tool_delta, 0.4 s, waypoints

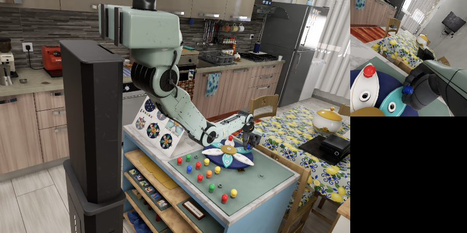R 515 752 1272, 4 100 3, 81 -5 58, 16, tips 19 37 148, 32 73 150, 8 71 150, -14 51 67. Base. Camera 812, 5 43 90, 99 -11 0

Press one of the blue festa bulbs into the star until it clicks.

R500496465500500500516t500491500i499510499m500512500r500498506 B500500500
